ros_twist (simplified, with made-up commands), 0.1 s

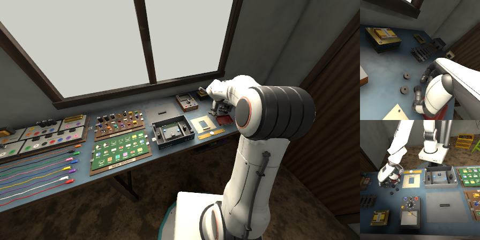R 690 -63 14, -1 0 -100, 71 -70 -1, 15, tips 24 41 155, 24 93 156, 9 62 105, -14 57 94, -30 55 85. Base. Head 4 45. Camera 22 162 606, 70 5 -71, 8 -100 0

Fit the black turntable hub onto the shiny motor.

twist: {linear: {x: 0.001, y: 0.000, z: -0.021}, angular: {x: 0.00, y: 0.00, z: 0.00}}
gripper: {position: 0.016}
thumb: {thumb_x: 0.000, thumb_y: 0.000, thumb_z: 0.000}
index: {index_x: 0.000, index_y: 0.000, index_z: 0.000}
middle: {middle_x: 0.000, middle_y: 0.000, middle_z: 0.000}
ring: {ring_x: 0.000, ring_y: 0.000, ring_z: 0.000}
little: {little_x: 0.000, little_y: 0.000, little_z: 0.000}
cmd_vel: {linear: {x: 0.000, y: 0.000}, angular: {z: 0.00}}
head: {pan: 0.00, tilt: 0.00}
